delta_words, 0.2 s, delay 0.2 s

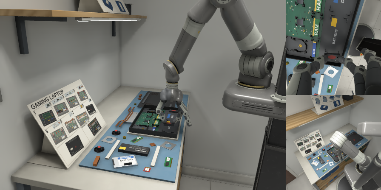R 152 500 1095, 0 100 1, 100 0 -8, 29, tips 0 -28 176, 30 94 176, 0 24 178, -30 97 176. Base. Camera 593, 1 32 95, 100 -2 0

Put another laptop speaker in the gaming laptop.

R left 9 down 14 near 29 cw 9 close 15t500521492m500471487r500500500 B500500500
